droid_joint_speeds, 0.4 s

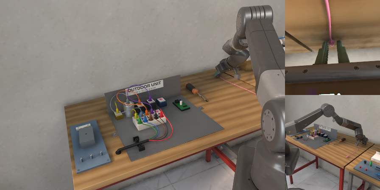R joints 72 75 37 41 34 121, 347 -790 799, 54 -46 -70, 65 76 0, 19. Torso joints 438. Base. Camera 168 496 1333, 43 -78 -46, -89 -44 -10

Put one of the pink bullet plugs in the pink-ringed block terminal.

[-0.01, 0.01, -0.01, -0.01, -0.01, 0.00, 0.83, 0.000, 0.000, 0.000, 0.000]
